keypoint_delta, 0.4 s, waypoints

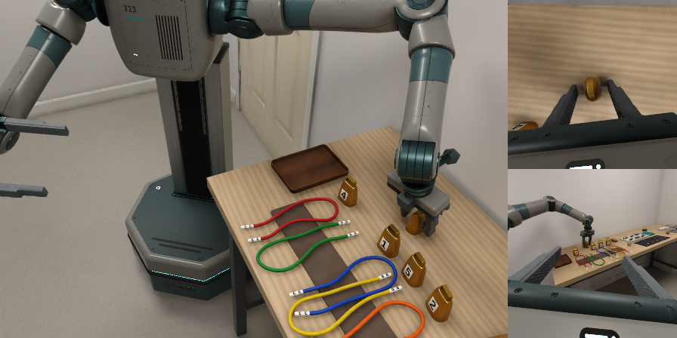R -388 551 626, 100 7 -4, -6 27 -96, 128. L 392 788 677, 31 93 21, 57 0 -82, 62. Camera 814, 0 68 74, 100 0 0

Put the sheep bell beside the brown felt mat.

R500500500500500500500500500 L501503500478500533523500467
